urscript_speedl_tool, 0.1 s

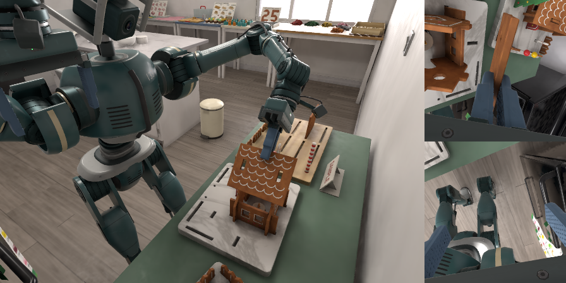R -259 180 362, 0 100 0, -64 0 -77, 110. L 124 343 458, -33 74 -58, -44 -67 -60, 6. Base. Camera 573, -1 55 83, 100 1 0

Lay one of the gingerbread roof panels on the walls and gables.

speedl(in_tool([0.000, 0.000, 0.000, 0.00, 0.00, 0.00]), a=5) # right
rq_move(0) # right
speedl(in_tool([-0.001, -0.099, 0.143, -0.08, -0.05, -0.11]), a=5) # left
rq_move(255) # left
set_base([0.000, 0.000, 0.00])
